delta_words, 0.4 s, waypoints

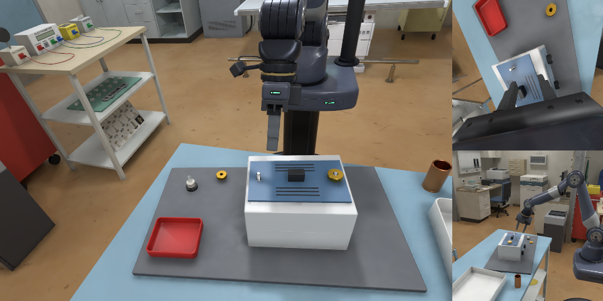R 56 349 445, -11 95 -30, 18 31 93, 44. Base. Camera 1345, -7 63 77, 99 12 0

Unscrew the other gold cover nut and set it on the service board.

R right 96 down 5 near 56 tipaway 12 cw 21 tipright 10 B500500500
